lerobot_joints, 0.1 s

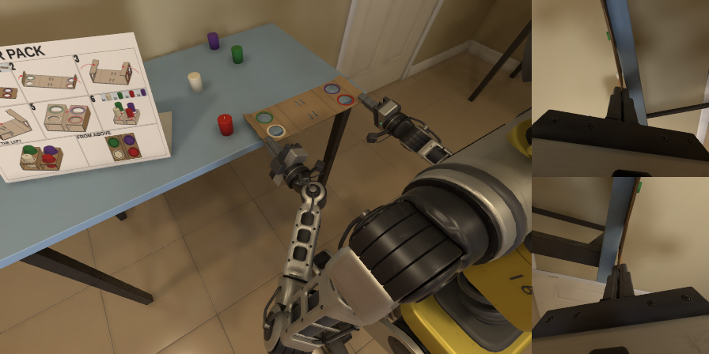R joints -15 14 -13 122 -44 -22 114, 471 -196 811, 100 2 0, -1 46 89, 2. L joints -4 29 -37 122 -61 -48 139, 462 161 811, 100 2 1, -1 46 -89, 2. Torso joints 292. Base. Camera 43 401 1336, 50 -27 -82, -50 -87 -2
{"right_j1.pos": -15.0, "right_j2.pos": 14.2, "right_j3.pos": -13.3, "right_j4.pos": 122.2, "right_j5.pos": -43.6, "right_j6.pos": -22.4, "right_j7.pos": 114.0, "right_grip.pos": 2, "left_j1.pos": -3.6, "left_j2.pos": 29.1, "left_j3.pos": -37.2, "left_j4.pos": 122.1, "left_j5.pos": -60.6, "left_j6.pos": -47.9, "left_j7.pos": 139.3, "left_grip.pos": 2, "t1.pos": 291.8, "forward.pos": 0.0, "left.pos": 0.0, "turn_left.pos": 0.0}

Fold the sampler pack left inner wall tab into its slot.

{"right_j1.pos": -13.1, "right_j2.pos": 19.3, "right_j3.pos": -17.2, "right_j4.pos": 122.5, "right_j5.pos": -47.7, "right_j6.pos": -27.2, "right_j7.pos": 107.2, "right_grip.pos": 0, "left_j1.pos": -0.8, "left_j2.pos": 31.6, "left_j3.pos": -40.6, "left_j4.pos": 122.4, "left_j5.pos": -59.7, "left_j6.pos": -51.2, "left_j7.pos": 126.4, "left_grip.pos": 0, "t1.pos": 291.3, "forward.pos": 0.0, "left.pos": 0.0, "turn_left.pos": 0.0}
